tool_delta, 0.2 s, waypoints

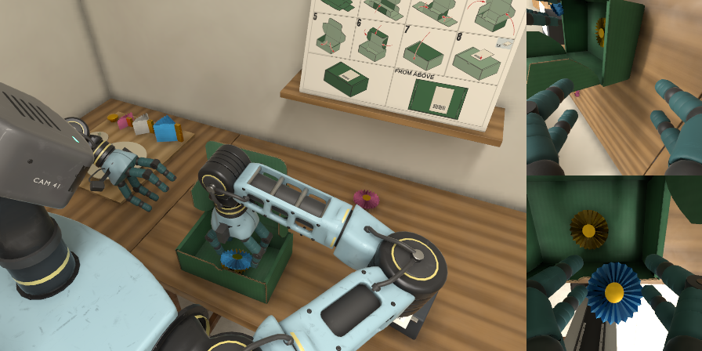R -62 624 490, 5 100 7, 91 -1 -42, 60, tips 18 -38 131, 19 38 131, -19 38 132, -19 -38 132. L -263 617 655, 76 62 -21, -60 79 15, 80, tips 19 48 131, 19 -48 131, -19 -48 132, -19 48 131. Base. Camera 1509, -2 66 75, 100 3 0

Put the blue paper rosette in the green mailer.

R539459508501546500501t500500500i500500500m500498500r500501499 L500499500t500500500i500500500m500499500r500500500 B500500500
